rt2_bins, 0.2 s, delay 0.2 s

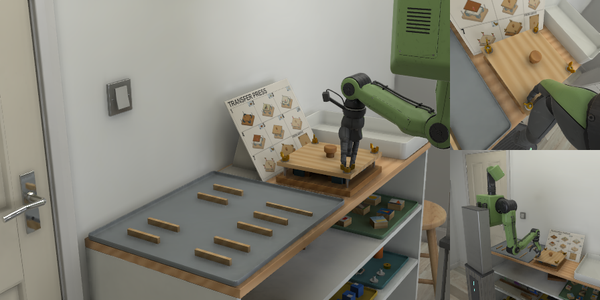R 389 -156 113, -23 48 -85, 46 -71 -53, 47, tips 15 8 124, 15 101 123, 6 40 64, -7 94 122. Base. Camera -666 1392 766, 67 -67 -31, -72 -70 -2

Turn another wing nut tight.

0 128 128 128 128 128 128 134 128 128 128 128 127 129 128 128 128 125 128 127 128 128 128
